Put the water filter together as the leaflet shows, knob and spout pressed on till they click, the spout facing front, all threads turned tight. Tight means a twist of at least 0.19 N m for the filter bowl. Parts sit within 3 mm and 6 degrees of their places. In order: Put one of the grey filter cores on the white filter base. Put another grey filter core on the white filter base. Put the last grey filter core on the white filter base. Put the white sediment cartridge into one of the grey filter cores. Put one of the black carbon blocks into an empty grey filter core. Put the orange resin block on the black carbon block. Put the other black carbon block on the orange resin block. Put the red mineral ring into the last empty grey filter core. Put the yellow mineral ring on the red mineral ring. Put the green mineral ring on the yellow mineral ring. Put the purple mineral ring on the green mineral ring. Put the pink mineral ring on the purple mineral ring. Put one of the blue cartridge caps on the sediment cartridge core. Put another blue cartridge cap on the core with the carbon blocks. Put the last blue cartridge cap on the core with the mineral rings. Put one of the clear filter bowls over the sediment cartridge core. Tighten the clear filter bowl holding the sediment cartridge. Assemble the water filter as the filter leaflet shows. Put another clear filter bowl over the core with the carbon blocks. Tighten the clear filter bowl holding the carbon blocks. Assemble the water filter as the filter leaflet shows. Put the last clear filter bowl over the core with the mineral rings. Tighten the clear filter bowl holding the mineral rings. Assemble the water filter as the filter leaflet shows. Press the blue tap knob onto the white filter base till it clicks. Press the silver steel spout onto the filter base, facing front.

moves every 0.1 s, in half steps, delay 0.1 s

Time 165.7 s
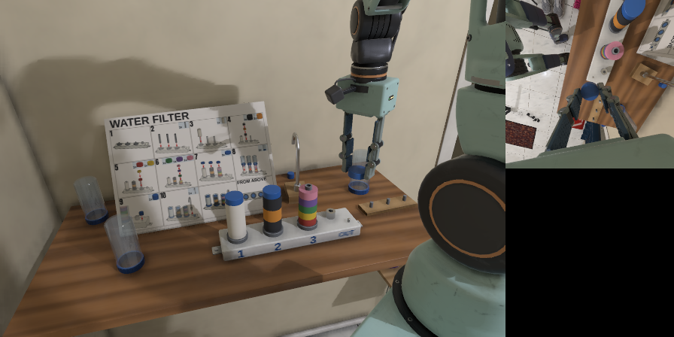C528 R546577400501600501428500570039e550453330

R407510482499492503500
R428504488
R453502493
R478500497
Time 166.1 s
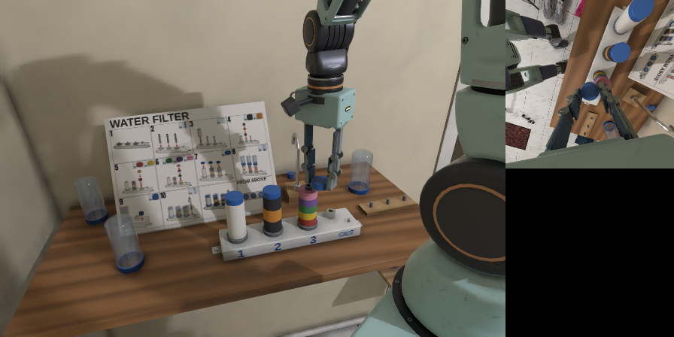C528 R526580395500600500425500566039e545454331

hold
hold
hold
hold
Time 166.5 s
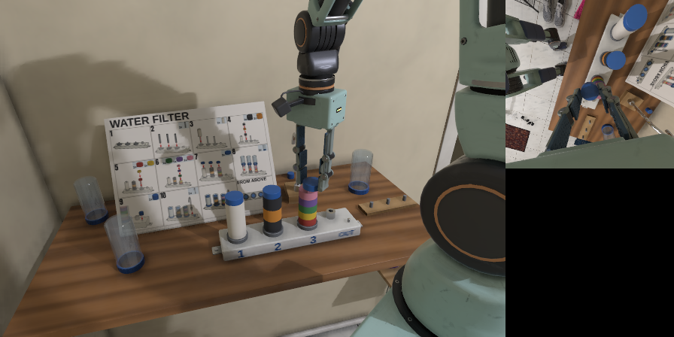C528 R524580395500600500425500566039e545454331

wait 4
R498504524
R495508544
R495510540
R499510522502500499500
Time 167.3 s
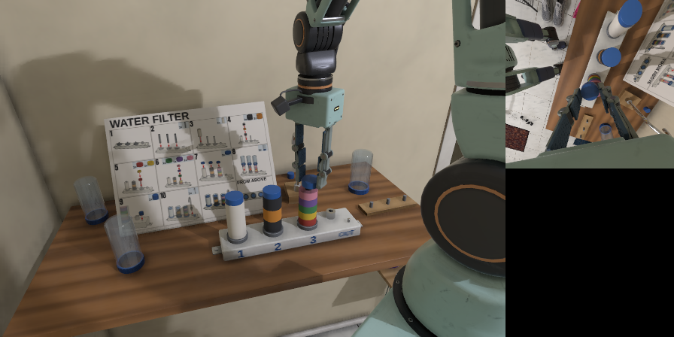C528 R523581401500600499425500566039e542455337

R500510506
R499516503
R500520500
R500520500e486504509
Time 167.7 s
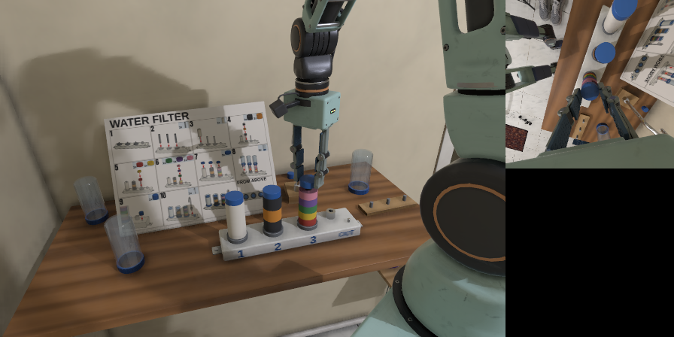C528 R523583403500600500425500566039e541456338

R500512500
hold
R500502500
hold
R500502500500500500537
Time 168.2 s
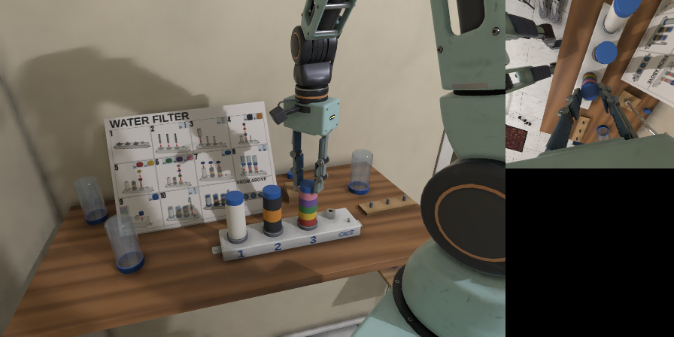C528 R523586403500600500425500566039e539457340

hold
hold
hold
hold
